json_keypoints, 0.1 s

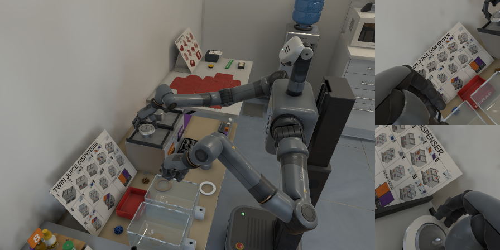R 729 7 240, 4 -4 -100, 89 45 2, 80, tips 17 -5 124, 28 92 124, 6 92 125, -13 42 57. L 451 429 376, 8 -1 -100, -98 18 -9, 17, tips 17 -30 123, 25 -64 124, 6 -63 125, -13 -40 66. Base. Camera 247 1094 1115, 19 -79 -59, -97 -24 1
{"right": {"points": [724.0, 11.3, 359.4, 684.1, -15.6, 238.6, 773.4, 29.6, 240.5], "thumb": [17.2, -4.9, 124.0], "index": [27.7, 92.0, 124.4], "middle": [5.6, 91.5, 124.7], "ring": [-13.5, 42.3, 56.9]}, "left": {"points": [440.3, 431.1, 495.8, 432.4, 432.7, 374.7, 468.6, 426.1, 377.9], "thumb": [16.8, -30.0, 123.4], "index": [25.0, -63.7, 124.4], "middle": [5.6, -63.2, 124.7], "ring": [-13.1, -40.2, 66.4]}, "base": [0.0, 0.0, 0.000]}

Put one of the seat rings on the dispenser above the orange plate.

{"right": {"points": [724.1, 11.4, 342.2, 690.9, -12.1, 221.5, 766.9, 26.5, 223.2], "thumb": [18.2, 11.1, 126.0], "index": [26.8, 82.7, 124.7], "middle": [5.6, 84.5, 124.0], "ring": [-13.3, 41.5, 57.5]}, "left": {"points": [440.3, 430.9, 495.9, 432.3, 432.5, 374.7, 468.6, 425.9, 377.9], "thumb": [17.0, -29.9, 123.4], "index": [25.3, -64.2, 124.5], "middle": [5.6, -62.5, 124.7], "ring": [-13.3, -40.1, 66.5]}}
